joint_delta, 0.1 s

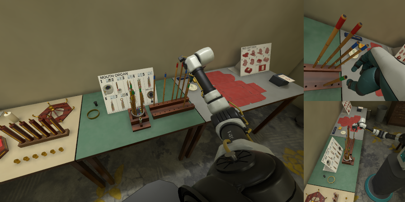R joints 30 50 81 26 -83 32, 495 -612 310, 0 0 -100, 74 -68 0, 10, tips 15 29 124, 15 65 125, 6 43 74, -10 40 66, -21 39 59. Torso joints 456. Base. Head -32 44. Camera 60 -50 762, 61 -38 -70, -53 -85 0

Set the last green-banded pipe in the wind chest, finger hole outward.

R544441472363435609499t500500500i500500500m500500500r500500499l500500499 B500500500
